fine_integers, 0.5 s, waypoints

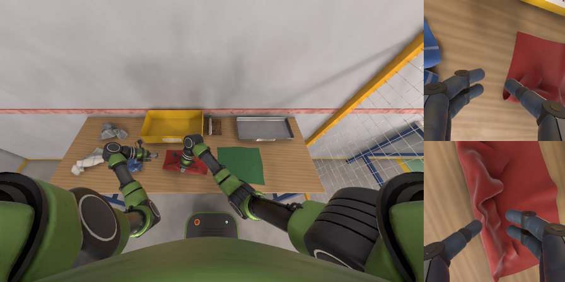R 433 163 75, 17 24 -96, 95 -29 10, 30, tips 0 -24 146, 12 23 146, -12 23 146. L 475 369 83, 26 -17 -95, 9 -98 20, 26, tips 0 22 146, 12 -21 147, -12 -21 147. Base. Head 0 58. Camera 102 2 882, 53 0 -85, 0 -100 0
43306,16331,7514,-24137,-18214,-4295,3044,0,-2445,14564,1152,2307,14638,-1151,2311,14642,47536,36882,8254,29281,1669,3709,2609,0,2221,14583,1151,-2075,14664,-1151,-2121,14697,0,0,0,-8,10136

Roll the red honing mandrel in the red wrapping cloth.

43404,15298,7964,-24608,-17468,-4446,3061,0,-2436,14568,1152,2343,14627,-1152,2351,14635,47502,36490,8352,29337,1520,3824,3200,0,2537,14584,1151,-2410,14666,-1151,-2426,14697,4,1,0,-15,10134
